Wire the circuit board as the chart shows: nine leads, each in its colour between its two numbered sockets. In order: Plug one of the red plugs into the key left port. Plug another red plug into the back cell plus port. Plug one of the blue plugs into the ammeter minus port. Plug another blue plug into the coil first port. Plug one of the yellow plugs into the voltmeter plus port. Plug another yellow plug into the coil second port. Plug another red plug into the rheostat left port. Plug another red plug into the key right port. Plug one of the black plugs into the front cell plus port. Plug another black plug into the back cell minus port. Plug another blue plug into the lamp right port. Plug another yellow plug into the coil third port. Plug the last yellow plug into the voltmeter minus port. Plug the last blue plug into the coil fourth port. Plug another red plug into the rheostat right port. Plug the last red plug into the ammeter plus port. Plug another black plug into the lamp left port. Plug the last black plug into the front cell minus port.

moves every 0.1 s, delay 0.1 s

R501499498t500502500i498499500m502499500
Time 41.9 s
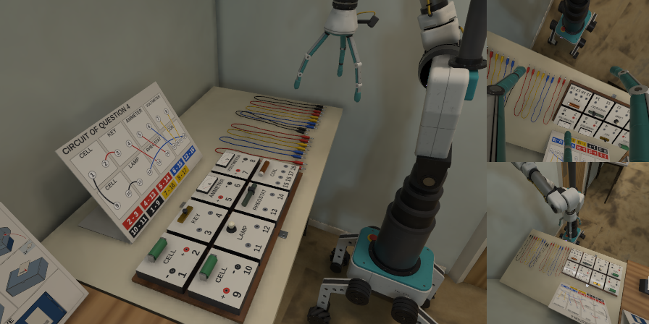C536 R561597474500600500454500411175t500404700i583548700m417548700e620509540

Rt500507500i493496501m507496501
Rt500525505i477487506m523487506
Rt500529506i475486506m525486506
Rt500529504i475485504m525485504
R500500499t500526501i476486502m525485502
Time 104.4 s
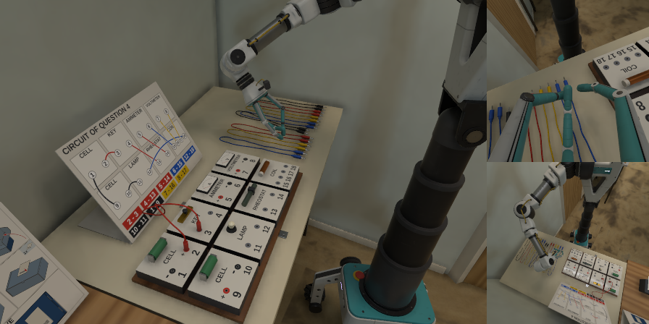C536 R534659502561572466421550465020t500499698i523514700m518490678e565556540

R511532504e496520484
R507519500501500500500
R504509499
hold
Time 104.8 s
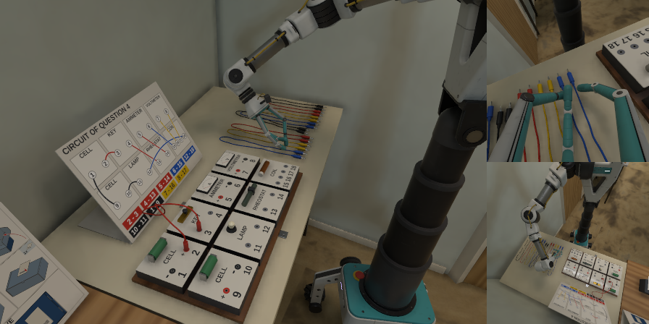C536 R537669504563570465422552465020t500499698i523514700m518490678e564560536

hold
hold
hold
R508501494501501500500
R515504489501502500500
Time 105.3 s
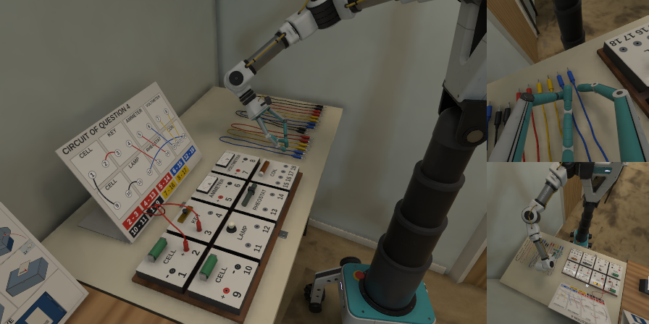C536 R537669504562570466422552465020t500499698i523514700m518490678e565560536

R522507485501503500500
R524509484501503500500
R520510486
R515509491
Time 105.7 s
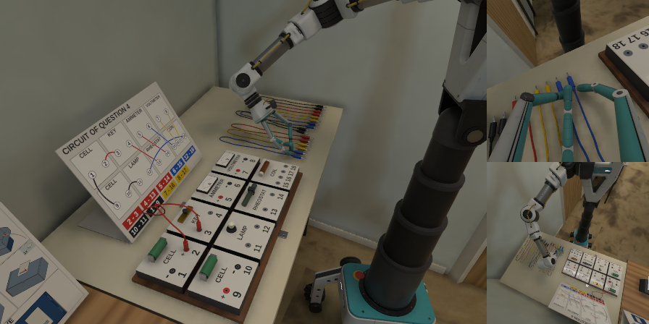C536 R543672500562571465421553468020t500499698i523514700m518490678e568561540

R509506494
hold
hold
R501499499
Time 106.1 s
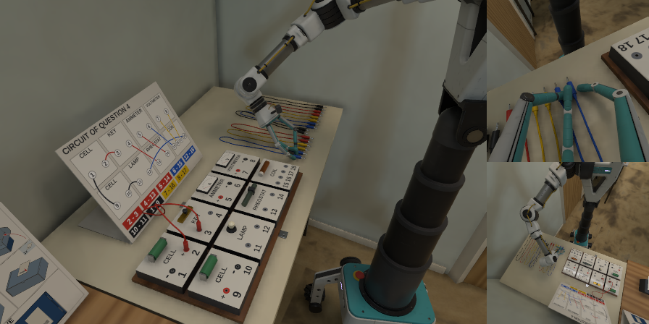C536 R546674498561571465421553469020t500499698i523514700m518490678e569562540

Rt500499499
hold
Ri489493499
Ri485491495
Rt500501500i485491495
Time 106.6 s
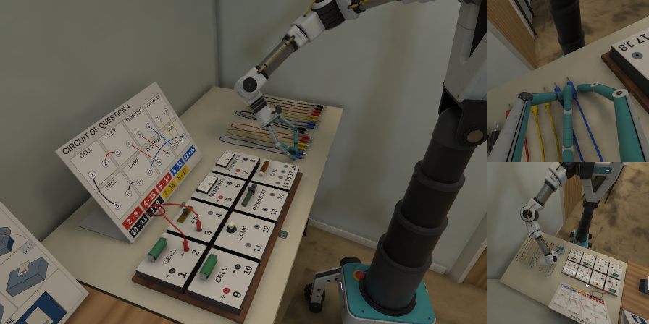C536 R546674498561571465421553469016t500498697i518510699m518490678e569562540

Rt500502501i485492495
Rt500505500i485492494
Rt500508499
R501499499t500512496
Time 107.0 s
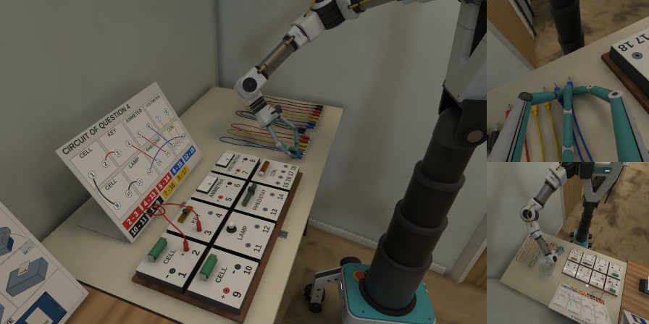C536 R546674498561571465421553469015t500495700i514509698m518490678e569562540

Rt500515494
hold
hold
hold
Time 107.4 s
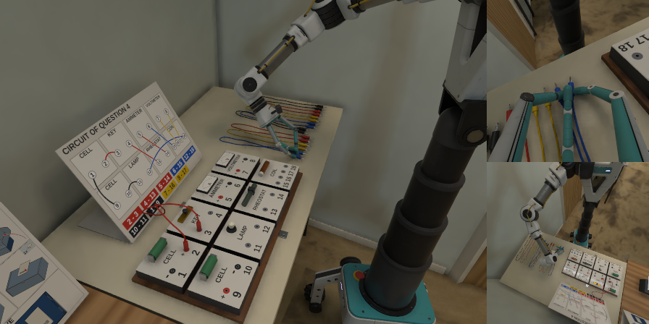C536 R546674498562570465421553469014t500498698i515511698m518490678e569562540

hold
R500490498
R499478497
R496461494502499503500e504473518
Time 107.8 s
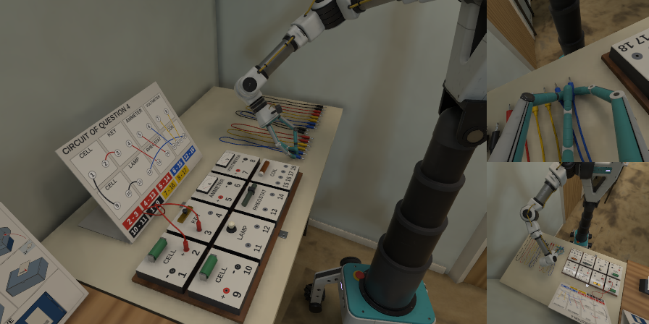C536 R546673498561571465421553469014t500501698i515512698m518490678e570561541

R493448491503498508500e507463525
R491440486505496514500
R490439484507495518500
R489442481508494521500
